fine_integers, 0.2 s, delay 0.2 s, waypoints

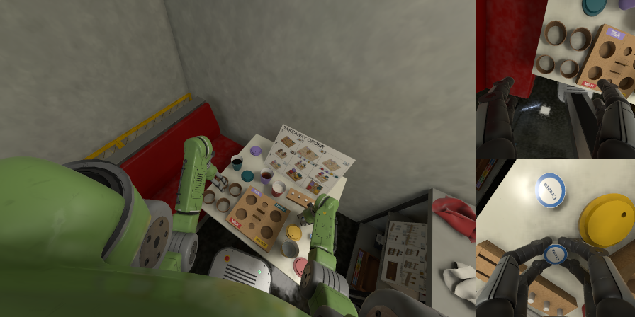R 433 -251 24, 0 0 -100, -52 85 0, 7, tips 19 -12 145, 18 11 144, -18 11 145, -18 -12 145. L 376 263 257, 0 0 -100, 0 -100 0, 126, tips 18 74 147, 18 -74 147, -18 -74 147, -18 74 147. Base. Camera 101 24 929, 55 19 -82, 33 -95 0
43343,-25079,2413,-8480,30193,18,740,1898,-1209,14490,1842,1130,14438,-1842,1090,14480,-1842,-1158,14470,37613,26303,25671,31412,0,-35,12610,1842,7401,14657,1842,-7409,14653,-1842,-7409,14653,-1842,7409,14653,0,0,0

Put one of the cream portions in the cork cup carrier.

43334,-23455,5575,-8480,30193,20,0,1881,-1019,14408,1842,616,14247,-1842,552,14289,-1842,-592,14292,37577,26341,25672,31414,-8,-14,12610,1842,7402,14656,1842,-7410,14652,-1842,-7410,14652,-1842,7410,14652,73,-22,10
